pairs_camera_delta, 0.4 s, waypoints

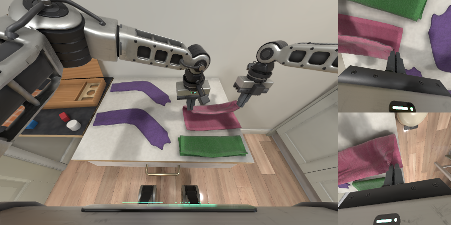R 313 -37 496, -3 72 69, 100 2 3, 3. L 89 -23 479, 7 59 81, -100 5 5, 2. Base. Head 0 52. Camera 573, 0 -62 -79

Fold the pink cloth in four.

R: position x=+1 y=+63 z=+5 rotation rx=+5.1 ry=-1.6 rz=-1.2 grip=-1 | L: position x=+0 y=+63 z=+8 rotation rx=+6.0 ry=-0.9 rz=-1.0 grip=-1 | base forward=+0 left=+0 turn_left=+0.0 | head pan=-0.1 tilt=-0.1
